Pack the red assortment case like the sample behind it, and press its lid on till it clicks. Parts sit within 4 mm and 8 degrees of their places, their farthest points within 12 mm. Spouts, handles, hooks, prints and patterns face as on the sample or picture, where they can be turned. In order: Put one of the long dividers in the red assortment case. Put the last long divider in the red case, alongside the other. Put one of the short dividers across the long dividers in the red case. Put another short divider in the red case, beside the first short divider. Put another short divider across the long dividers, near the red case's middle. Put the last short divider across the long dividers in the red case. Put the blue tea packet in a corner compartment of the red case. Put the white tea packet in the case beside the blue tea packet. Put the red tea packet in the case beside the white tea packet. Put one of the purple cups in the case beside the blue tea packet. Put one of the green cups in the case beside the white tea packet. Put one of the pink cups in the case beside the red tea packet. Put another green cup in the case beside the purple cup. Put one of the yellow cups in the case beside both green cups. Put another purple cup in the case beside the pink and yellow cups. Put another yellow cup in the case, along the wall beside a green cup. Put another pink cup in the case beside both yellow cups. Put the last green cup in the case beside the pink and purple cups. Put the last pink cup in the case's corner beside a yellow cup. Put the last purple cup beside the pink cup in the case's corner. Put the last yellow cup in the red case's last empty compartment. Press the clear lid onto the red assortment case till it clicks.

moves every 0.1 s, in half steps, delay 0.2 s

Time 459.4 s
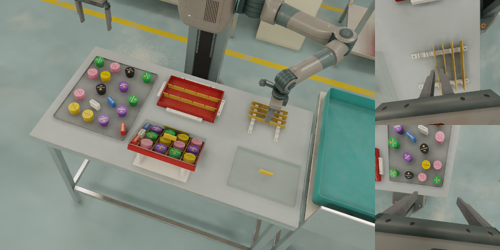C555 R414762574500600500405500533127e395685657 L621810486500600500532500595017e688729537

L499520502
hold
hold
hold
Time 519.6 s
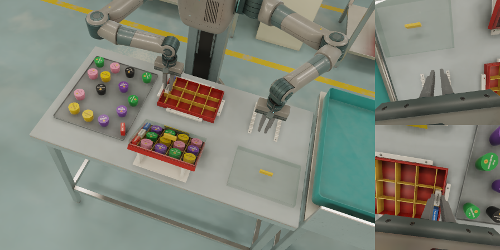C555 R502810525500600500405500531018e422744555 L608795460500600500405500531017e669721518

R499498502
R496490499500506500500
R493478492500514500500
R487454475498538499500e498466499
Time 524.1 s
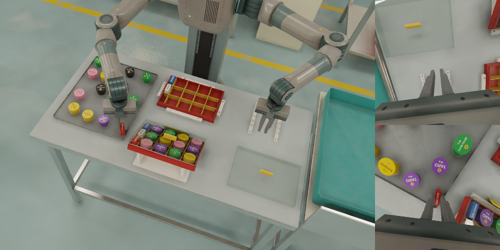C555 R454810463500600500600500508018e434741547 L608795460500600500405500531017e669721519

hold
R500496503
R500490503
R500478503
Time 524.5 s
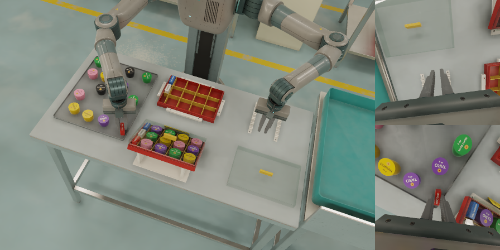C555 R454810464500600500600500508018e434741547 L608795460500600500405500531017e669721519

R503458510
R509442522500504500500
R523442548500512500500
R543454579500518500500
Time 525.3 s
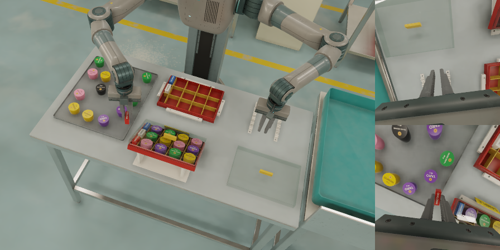C555 R460800474499600499600501500018e425736553 L608795460500600500405500531017e669721519

R619500624504530498500
R620500610502528497500
R607506590501524498500
R589510571501520498500
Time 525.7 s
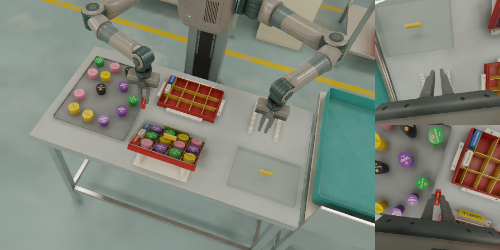C555 R478799496499600499598500482018e419736558 L608795460500600500405500531017e669721519

R565514550
R543514533501508498500
R524510518
R511506509
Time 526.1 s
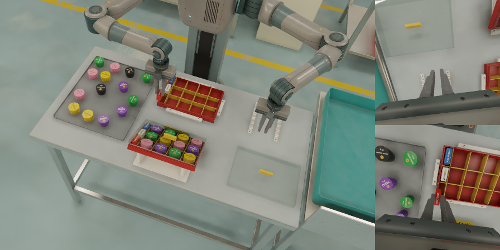C555 R494801509500600499596500470018e422737555 L608795460500600500405500531017e669721518

R502502504
hold
hold
R499508502
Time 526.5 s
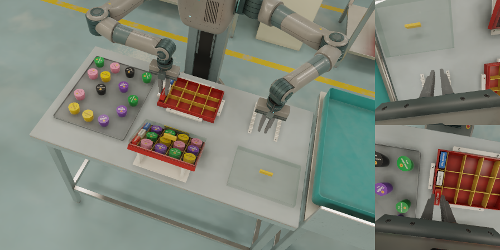C555 R497802511500600500595500469018e424738554 L607795460500600500405500531017e669721518

R499518502500502500500
R499534502
R500542500500502500500
R499536502500502500500
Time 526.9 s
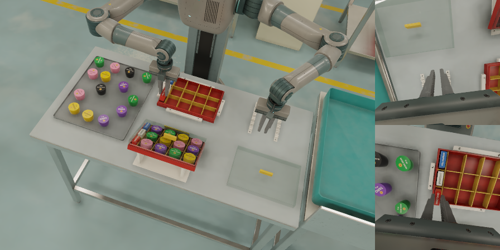C555 R497805511500600500595500468018e424740554 L608795460500600500405500531017e669721518

R499524502
R499510502
hold
hold
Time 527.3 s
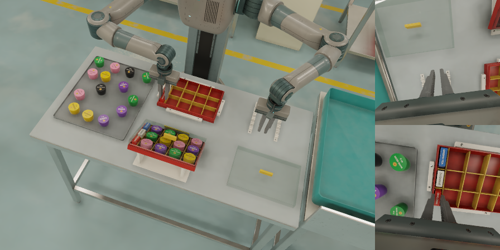C555 R497810511500600500595500467018e424743554 L608795460500600500405500531017e669721518

R499500502500500500537
hold
hold
hold
hold
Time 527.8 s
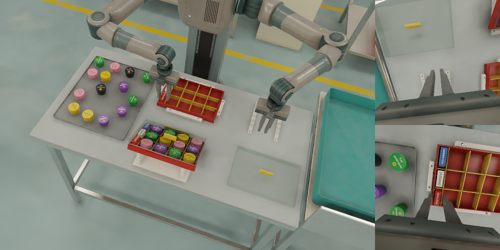C555 R497811510500600500595500467049e424744554 L608795460500600500405500531017e669721518

R496490499500494500500
R489478491500484500500
R475458470500464500500
R456442449500442500500
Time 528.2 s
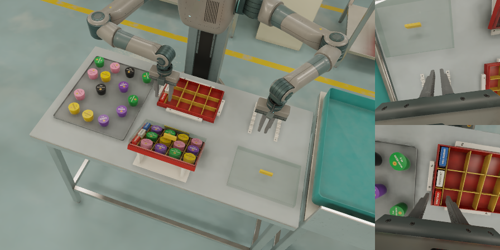C555 R497810510500600500595500469055e424743554 L608795460500600500405500531017e669721518

R434442429498422499500
R417454418498410499500
R401474422500404500500
R391488432499402502500
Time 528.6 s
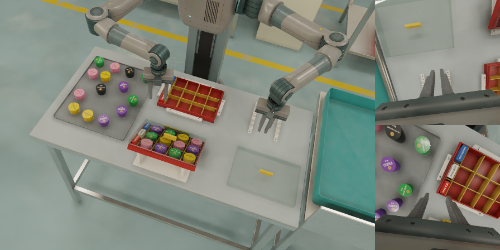C555 R489802501500600500600500503055e423738554 L608795460500600500405500531017e669721518

R382500450499402502500
R377508466497404500500
R383518481497410500500
R393526491497418500500
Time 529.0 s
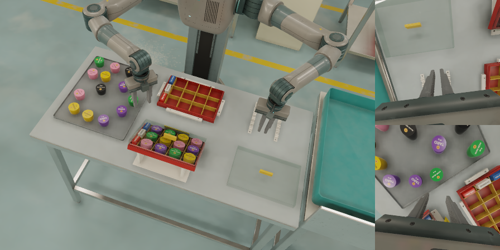C555 R471800490500600501583500556055e420736557 L608795459500600500405500531017e669721518

R416526498500438500500
R436522501500458500500
R460514502500478500500
R478508503499490502500
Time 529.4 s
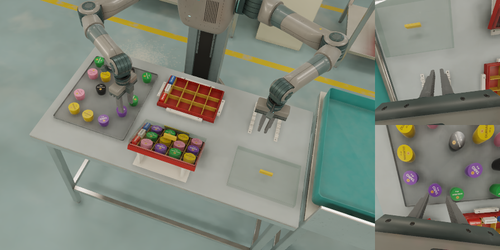C555 R454804488500600500551500586055e414738562 L607795460500600500405500531017e669721518

hold
hold
hold
R499510502
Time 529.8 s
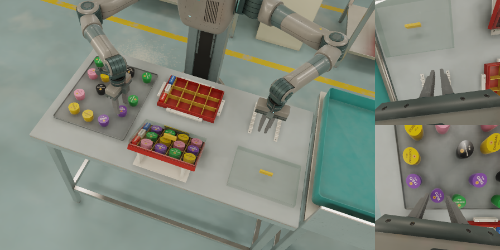C555 R450806488500600500545500589055e412739564 L608795460500600500405500531017e669721519

R499520502
R499526502
R499522502
R499514502
hold
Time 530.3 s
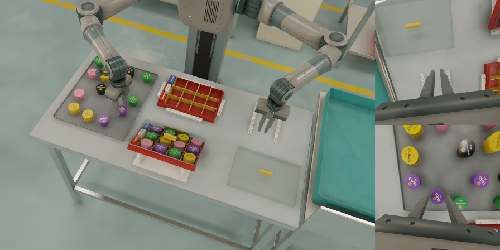C555 R450808487500600500545500589055e412740564 L608795460500600500405500531017e669721518

hold
hold
R499498504500500500497
R499498504500500500496
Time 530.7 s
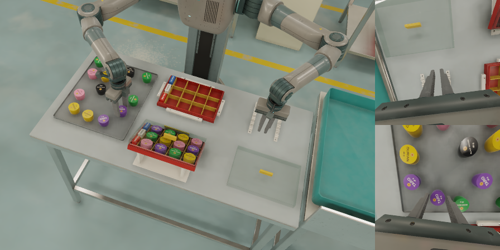C555 R450810487500600500545500589055e412742564 L608795460500600500405500531017e669721518

hold
R499498502500500500497
hold
R499498502500500500497
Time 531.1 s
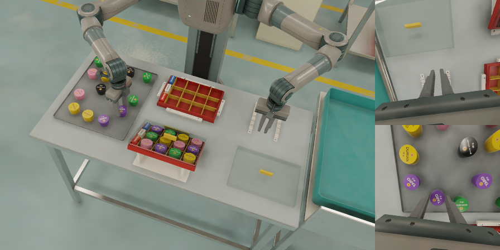C555 R450810488500600500545500589048e412742564 L608795460500600500405500531017e669721518

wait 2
R500496503
R500490503
R500478503
R506454505
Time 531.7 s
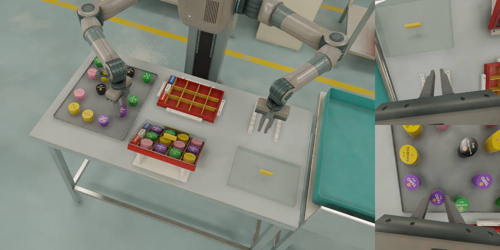C555 R450810487500600500545500589046e412741564 L608795460500600500405500531017e669721518

R515432509498502499500
R544422521498506499500e506458492 Le494498495
R576426536500512500500
R612446551500516500500
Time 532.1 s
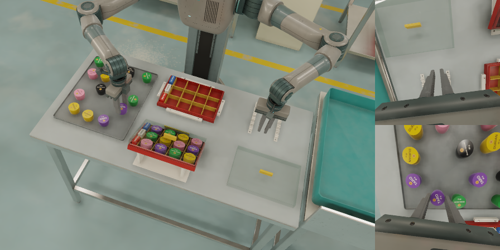C555 R451804488500600500545500589046e412738564 L607795460500600500405500531017e669721518

R635466564500518500500
R646484577501518498500
R645492587501518498500
R642496597501518498500
